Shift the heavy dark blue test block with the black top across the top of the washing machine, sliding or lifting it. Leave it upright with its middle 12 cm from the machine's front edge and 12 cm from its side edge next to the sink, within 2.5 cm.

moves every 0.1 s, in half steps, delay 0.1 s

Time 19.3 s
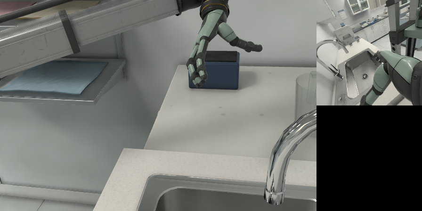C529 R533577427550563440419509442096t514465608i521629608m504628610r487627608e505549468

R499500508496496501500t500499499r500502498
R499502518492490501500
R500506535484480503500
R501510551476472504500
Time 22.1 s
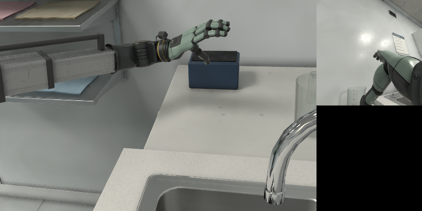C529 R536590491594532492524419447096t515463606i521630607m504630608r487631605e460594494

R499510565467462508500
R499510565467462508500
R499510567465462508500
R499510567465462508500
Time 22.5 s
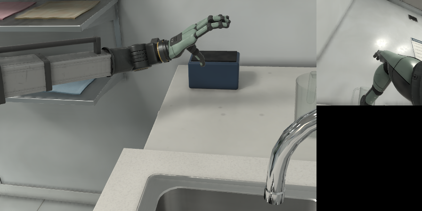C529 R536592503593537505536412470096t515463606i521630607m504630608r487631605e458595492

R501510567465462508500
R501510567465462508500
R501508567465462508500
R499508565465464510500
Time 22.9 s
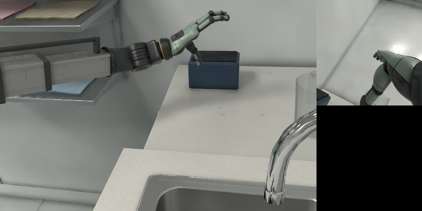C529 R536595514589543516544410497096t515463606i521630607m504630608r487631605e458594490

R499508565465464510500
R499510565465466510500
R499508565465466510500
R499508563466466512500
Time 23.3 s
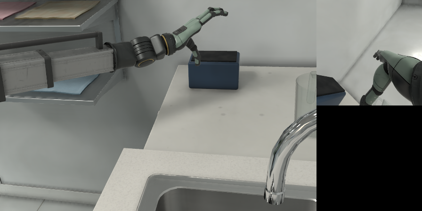C529 R535597525582552524547415524096t515463606i521630607m504630608r487631605e461591490

R500508561464466512500
R500508559464468512500
R500506557462470513500
R499506555462470515500
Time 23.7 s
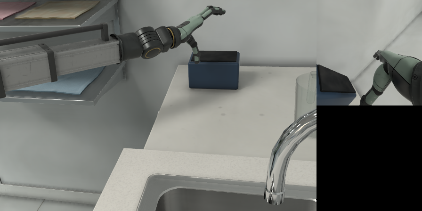C529 R535599535574562526545426549096t515463606i521630607m504630608r487631605e466585492

R499508553462472515500
R500508549464474514500
R499510543462474515500
R499508539462476515500
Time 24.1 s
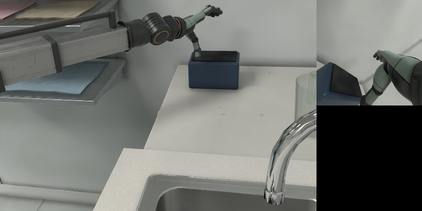C529 R535601543565573523541442570096t515463606i521630607m504630608r487631605e472578497

R500510535462478515500
R501510530462478515500
R502510524464480514500
R501510520464480514500
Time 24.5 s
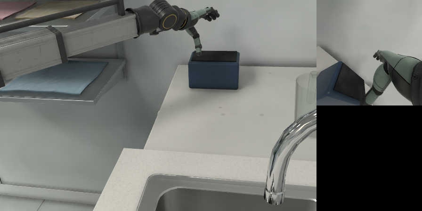C529 R534604549556582514535462586096t515463606i521630607m504630608r487631605e478571503

R502510514464482514500
R504510511466484514500
R503510506471486511500
R503508504477490508500
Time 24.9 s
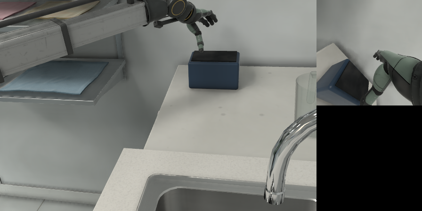C529 R535606551548588502527483595096t515463606i521630607m504630608r487631605e485566509

R500504502487492506500
R500502500492496503500
R500500500
hold
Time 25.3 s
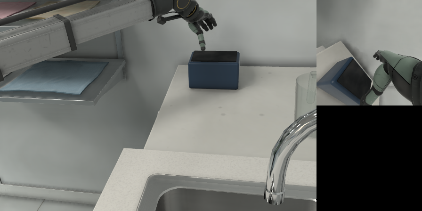C529 R535607551545589495522494597096t515463606i521630607m504630608r487631605e488564512

hold
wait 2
R498498502
hold
hold
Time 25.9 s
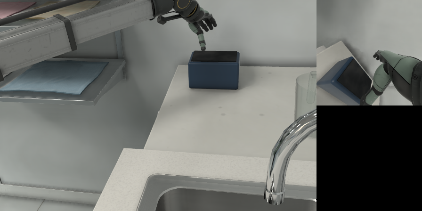C529 R535607551545589495522494597096t515463606i521630607m504630608r487631605e488563512

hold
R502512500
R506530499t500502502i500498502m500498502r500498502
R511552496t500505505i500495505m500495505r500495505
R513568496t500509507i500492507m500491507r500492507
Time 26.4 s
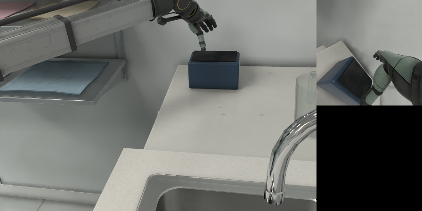C529 R535609551545589495522494597096t515464607i521629607m504630609r487630605e488565512

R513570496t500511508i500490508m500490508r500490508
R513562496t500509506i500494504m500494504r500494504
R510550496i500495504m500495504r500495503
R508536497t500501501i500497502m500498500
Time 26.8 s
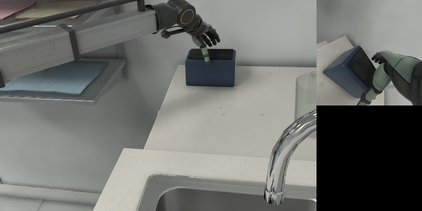C529 R537620550545589495522494597096t515475615i521620616m504620617r487620614e491574512

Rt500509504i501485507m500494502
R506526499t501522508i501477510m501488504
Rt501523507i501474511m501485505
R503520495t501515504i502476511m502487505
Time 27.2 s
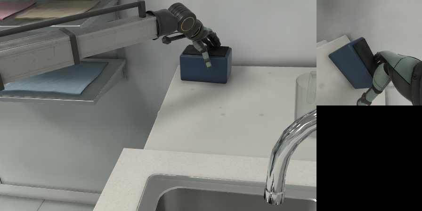C529 R538622551546589499522490597096t515485621i518625612m502621616r487618615e491578511

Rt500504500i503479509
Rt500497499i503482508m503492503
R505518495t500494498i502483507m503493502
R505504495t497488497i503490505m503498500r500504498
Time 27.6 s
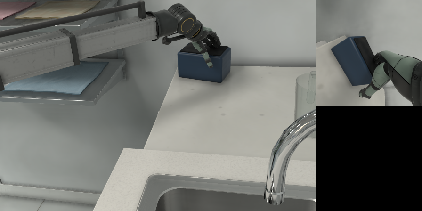C529 R538622551546589500522489597096t516499624i517623614m501618618r487618615e491578510

R504484497t498477491i503501498m503506494r500509493
R501458504489504504500t499472486i504507494m502511491
R495436517492508503500t501477486i503507493m501512492r500508493
R485432541498516500500t501489491m500507495r500506495
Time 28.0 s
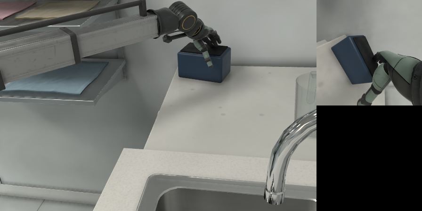C529 R538620550545589497522492597096t514476616i520624612m504624613r487625609e491575511

R480446560502524500500t501496495
R473474578504532499500
R472496582504534497500
R475526575504528497500i500500501
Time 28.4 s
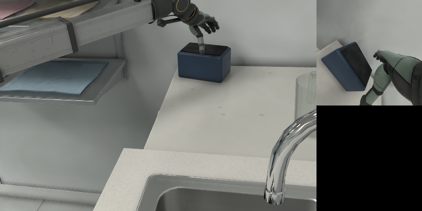C529 R536611558544589492533492594096t515464606i521630606m504630608r487631604e487567521

R480548558502520498500t500502502i500498502m500498502r500498502
R488560537502512498500t500505505i500494505m500494505r500494505
R491562520t500509508i500491508m500491508r500491507
R497552507t500511508i500489508m500490508r500490508
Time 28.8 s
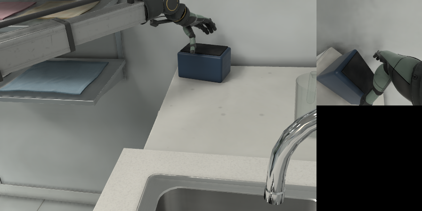C529 R532617568543589487546490588096t515466608i521628609m504628610r487629606e481573533

R498538502t500509506i500495504m500495504r500496504
R498522500i500495503m500495503r500496503
Rt500499500i500498501m500499500r500494504
Rt500497498i500497502m500499500
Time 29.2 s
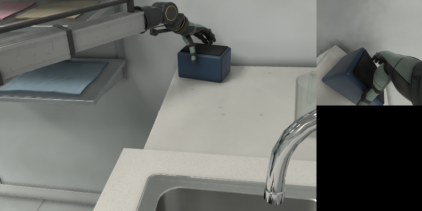C529 R532624569544589487547490588096t515476616i521619616m504619617r487620613e480580534

R500500502t500500499i500495502m500497501r500499500
Rt500503501i500495503m500496502r500502499
Rt500500501i500500501m500500501r500502499
Rt500502502i500504498m500499502r500497502
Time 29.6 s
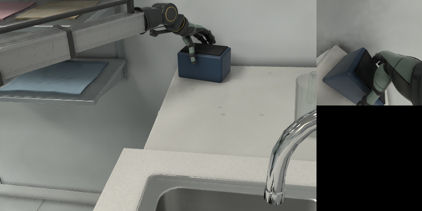C529 R532625569544589487547490588096t515477616i521614618m504616619r487617616e480580534

Rt500505504i500503498m500495504r500493504
Rt500509506m500491506r500490506
Rt500511506m500489505r500489504
Rt500507503i500499500m500499500r500499500
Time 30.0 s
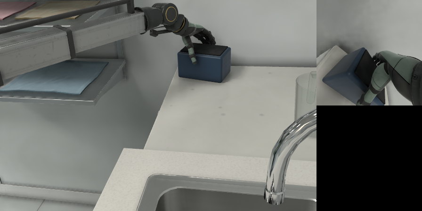C529 R532625569544589487547490588096t515480620i521617617m504612623r487611619e480580534

Rt501520505i500492504m500496500r500499500
Rt501532505i500486505m500490500r501498501
Rt501537504i500483506m500486502r501495501
R499502494t500531503i500483505m500485502r501493502
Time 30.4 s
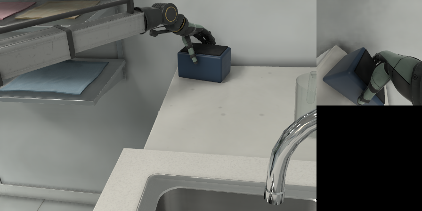C529 R532625569544589487546490588096t515489622i521614619m504612623r487610620e480580534

R497502482m500485502r501493502
R494502463m500484502r501495502
R488502443
R484502422r501494502
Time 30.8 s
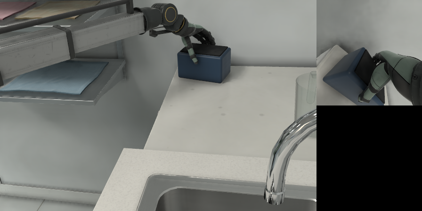C529 R531625567544589487546490588096t515491623i521613619m504612623r487609620e480580532

R480502406
R478502394
R477502390
R477502388
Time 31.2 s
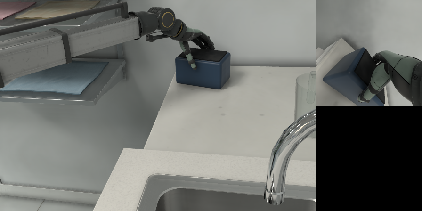C529 R528625554544589487546489588096t515491623i521613619m504612623r487609620e476580519

R477502388
R477502388
R477502388
R477502388
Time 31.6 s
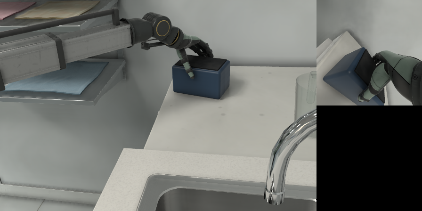C529 R525625537544589487546489588096t515492623i521614618m505612623r487609620e472580503

R477502388
R477502388
R477502388
R477502388t499527502i499483505m499482502r502493502
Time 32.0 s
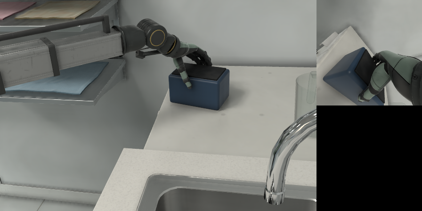C529 R521625519544589487546489588096t515492623i521614618m505612623r487609620e467580487

R477502388
R477502388
R477502390
R477502392
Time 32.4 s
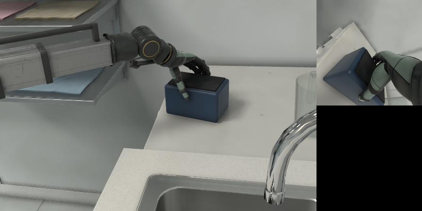C529 R517625501544589487546489588096t515492623i521614618m504612623r487609620e462580472

R478502394
R479502404
R481502416
R484502434
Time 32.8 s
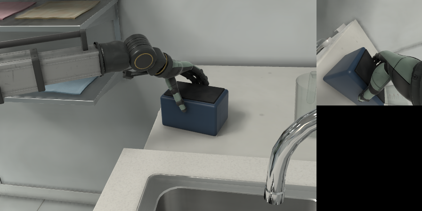C529 R514625484544589487546490588096t515492623i521614618m504612623r487609620e458580457

R489502447
R492502465t498526502i500482505
hold
hold
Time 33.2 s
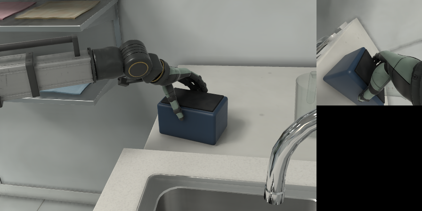C529 R512625475544589487546490588096t515492623i521614618m504612623r487609620e456580449

hold
Rt498524502i499483505m500483502
R500500498t499511502i500492503m500492502r501497501
R500498498t500499500i500500501m499500500r500501500
Ri500501500m500500499
R500496498m500500499r500501499
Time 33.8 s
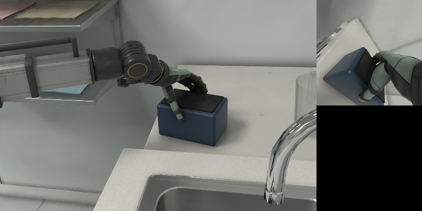C529 R512624474544589487546490588096t515491623i521616618m504614623r487610620e455580448

R500494498t500500501i500499499m500500499
R500490498i500500499m500501499r500501499
R498478500t500497500i500504496m499504497r500505497
R498462502t499493497i500510491m499506494r500509495
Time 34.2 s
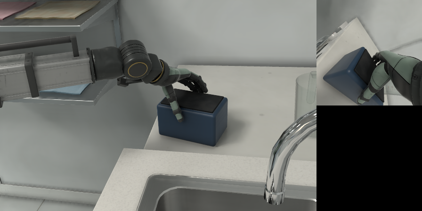C529 R512624474544589487547490588096t516486623i521617616m505616621r487611619e455579448

R493440505t499485492i500512490m499509491r501508494
R487422508t504484490i500508494m500509492r501508494
R476406514t502487490m500509492r500510492
R467398520t499491491i500501500r500509493
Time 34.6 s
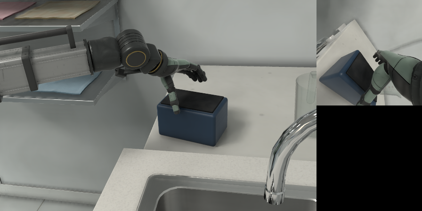C529 R511616474544589487547490588096t516474616i521629607m504625612r488620613e455572448

R463410521r500507494
R465430520t498497496m500501500
R476458512
Rt500499499
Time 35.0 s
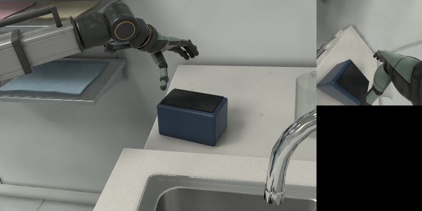C529 R505601477544589487547490588096t515465607i521630607m504631608r488630605e450560451

hold
hold
hold
hold
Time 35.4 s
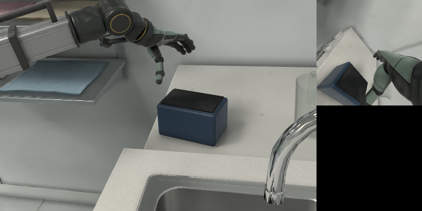C529 R504599478544589487547490588096t515464606i521630607m504631608r488631605e448558451

hold
hold
hold
hold
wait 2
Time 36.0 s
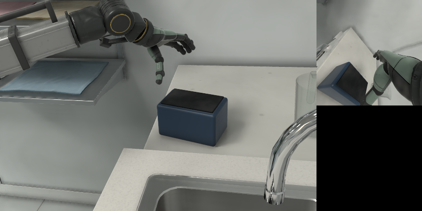C529 R504599478544589487547490588096t515464606i521630607m504631608r488631605e448558451

hold
hold
hold
hold
hold
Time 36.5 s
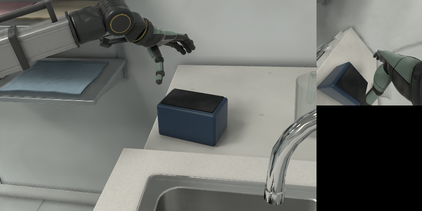C529 R504599478544589487547490588096t515464606i521630607m504631608r488631605e448558451

done
